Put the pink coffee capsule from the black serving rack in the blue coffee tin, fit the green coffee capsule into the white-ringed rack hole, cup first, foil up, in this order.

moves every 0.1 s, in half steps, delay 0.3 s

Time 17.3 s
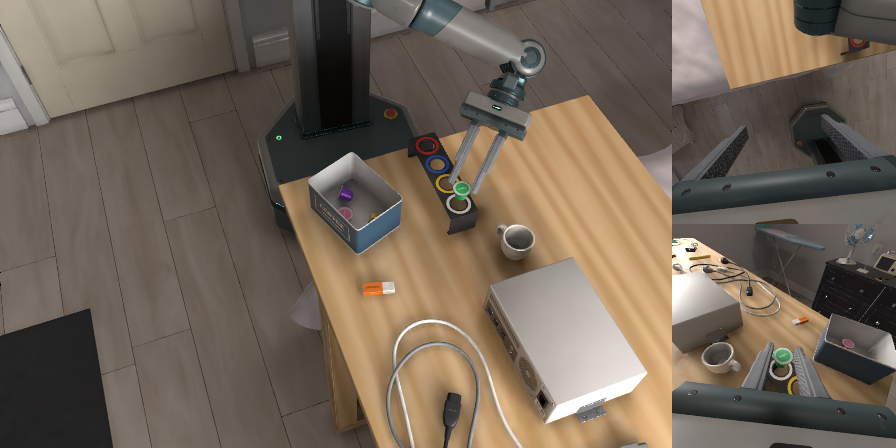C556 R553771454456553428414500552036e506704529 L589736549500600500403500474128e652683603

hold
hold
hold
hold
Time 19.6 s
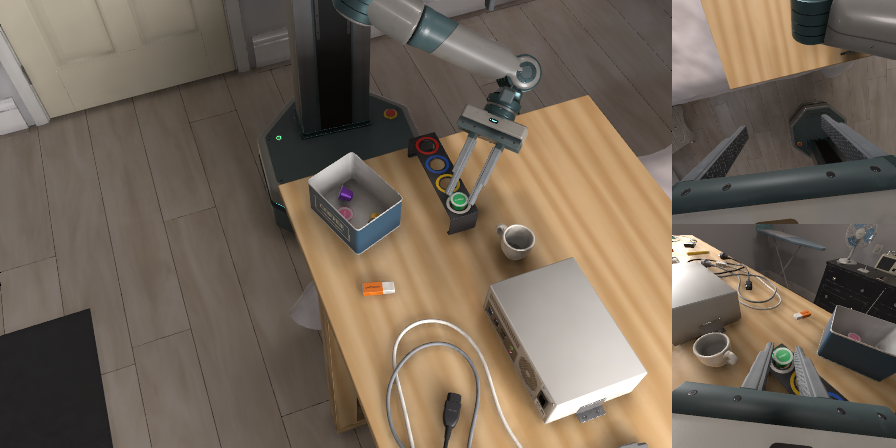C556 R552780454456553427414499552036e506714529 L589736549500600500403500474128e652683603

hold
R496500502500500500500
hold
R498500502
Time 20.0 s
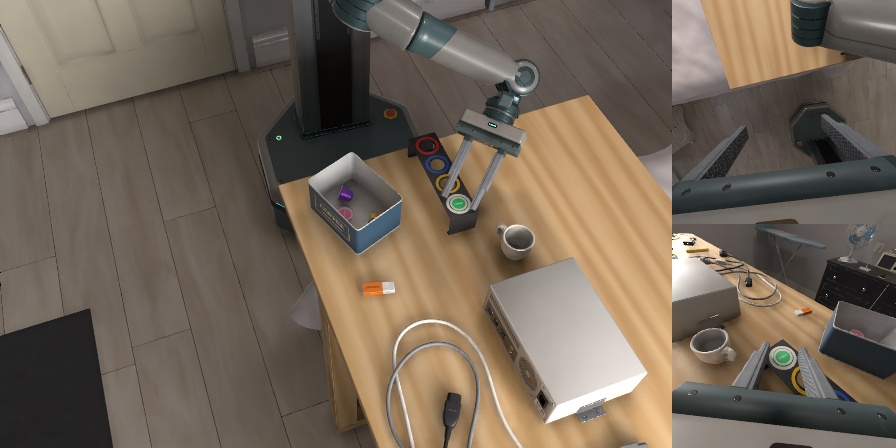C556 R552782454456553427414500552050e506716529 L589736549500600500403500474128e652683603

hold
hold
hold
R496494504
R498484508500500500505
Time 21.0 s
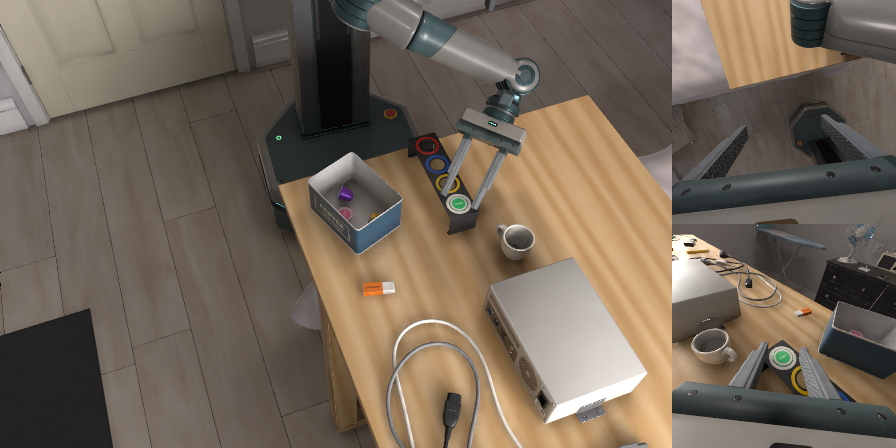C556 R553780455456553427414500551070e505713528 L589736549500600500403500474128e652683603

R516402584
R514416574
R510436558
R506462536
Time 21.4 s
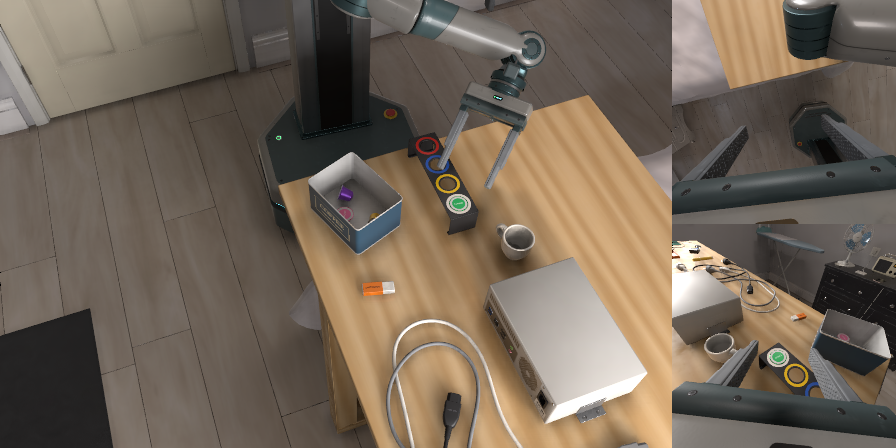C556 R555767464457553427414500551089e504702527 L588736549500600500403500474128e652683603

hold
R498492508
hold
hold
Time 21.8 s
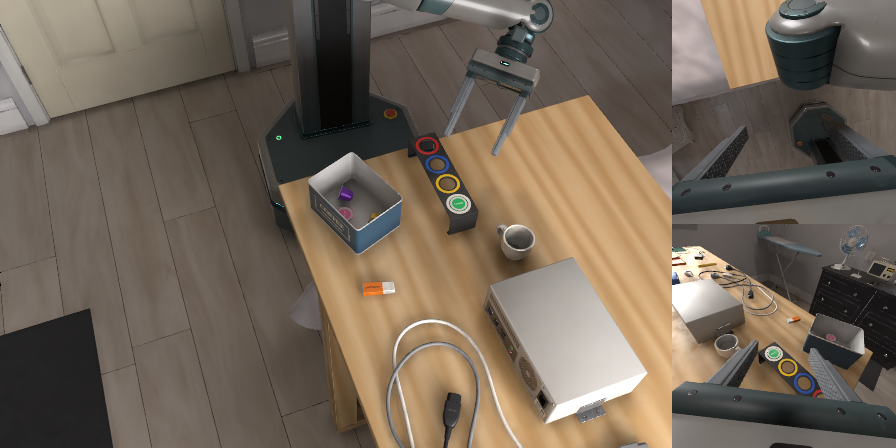C556 R557758472457553427414500551089e505696528 L589736549500600500403500474128e652683603

hold
hold
hold
R498498502
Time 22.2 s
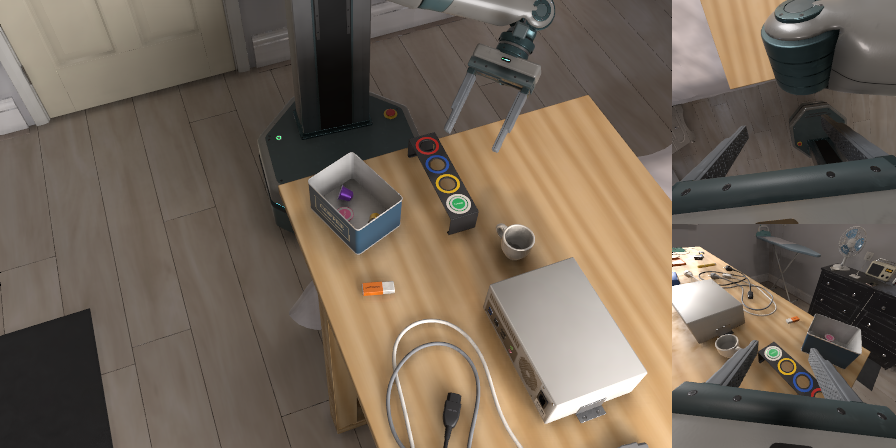C556 R557757473456553427414500551089e505696528 L588736549500600500403500474128e652683603

hold
hold
hold
hold
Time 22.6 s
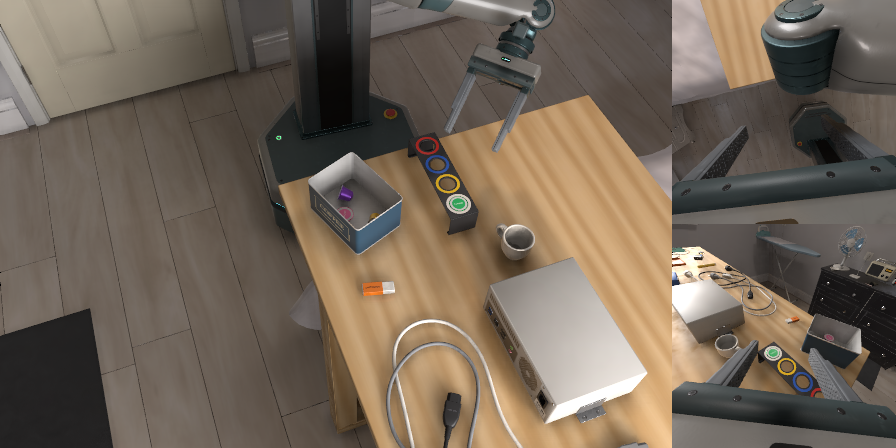C556 R557757473456553427414500551089e505696528 L589736549500600500403500474128e652683603

hold
hold
hold
hold
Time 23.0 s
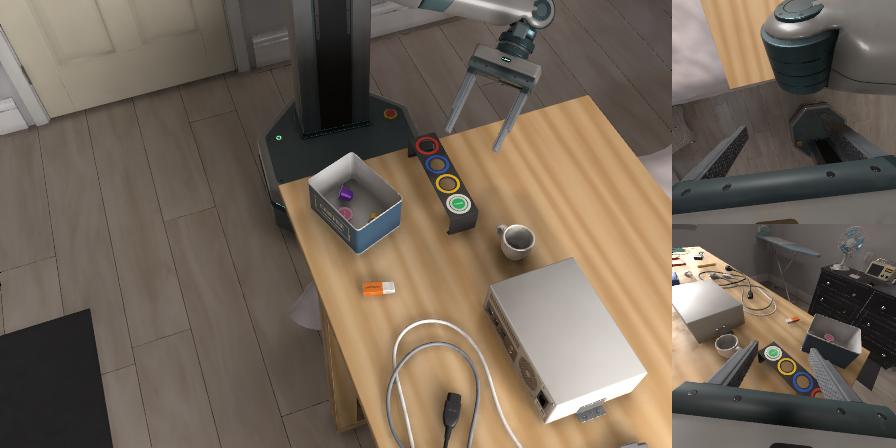C556 R557757473456553427414500551089e505696528 L589736549500600500403500474128e652683603

done
